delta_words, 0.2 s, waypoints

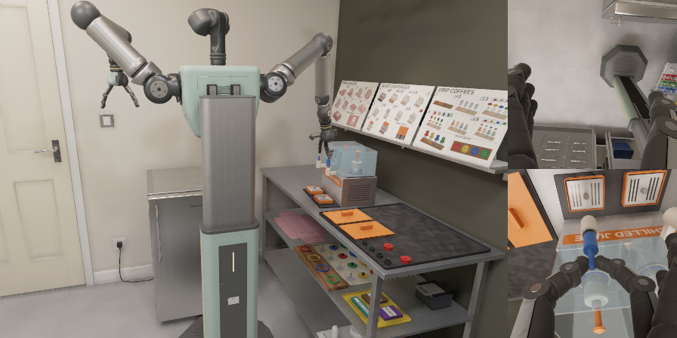R 413 444 1872, 19 98 9, -17 -6 98, 3, tips 0 -12 145, 23 84 142, 0 9 147, -23 83 142. L -625 164 1676, 0 100 0, 96 0 30, 126, tips 0 76 145, 23 -74 147, 0 -74 147, -23 -74 147. Base. Camera 728, 0 27 96, 100 -1 0

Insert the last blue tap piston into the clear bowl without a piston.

R down 4 close 3t500505497i500500500m500492497r500500500 L right 1 tipaway 0
